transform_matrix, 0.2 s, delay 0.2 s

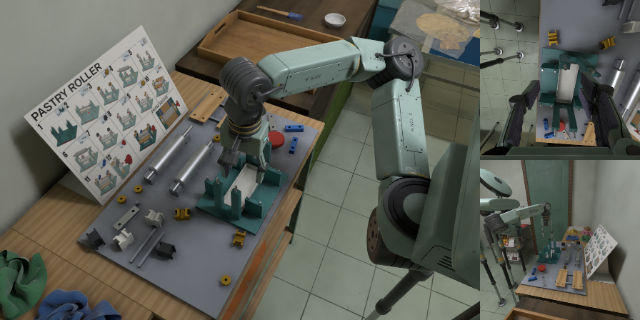R 570 -14 198, 1 0 -100, 99 12 1, 64. Camera 345 428 845, 29 -56 -77, -88 -47 0
matrix: -0.118 0.993 0.009 0.570 0.993 0.118 -0.003 -0.014 -0.004 0.009 -1.000 0.198; gripper: 0.064

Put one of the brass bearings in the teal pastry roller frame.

matrix: -0.226 0.974 0.000 0.542 0.974 0.226 0.001 0.057 0.001 0.000 -1.000 0.169; gripper: 0.038
